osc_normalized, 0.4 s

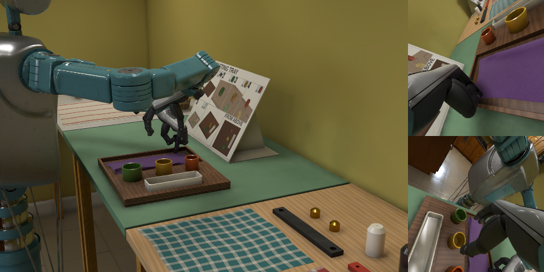R 354 -376 961, 3 11 -99, -69 72 6, 70, tips 15 4 124, 21 89 126, 4 89 125. L 517 -192 824, 0 0 -100, -39 92 0, 0, tips 21 -44 80, 17 -48 125, 6 -43 75. Base. Camera -462 -1595 1400, 59 75 -30, 78 -62 -2

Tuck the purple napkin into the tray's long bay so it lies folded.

[0.000, 0.000, 0.000, 0.000, 0.000, 0.000, -0.48, 0.000, 0.000, 0.000, 0.000, 0.000, 0.000, 0.000, 0.000, 0.000, -0.001, -0.002, 0.021, 0.000, 0.000, 0.000, 1.00, 0.000, 0.000, 0.000, 0.000, 0.000, 0.000, 0.000, 0.000, 0.000, 0.000, 0.000, 0.000]
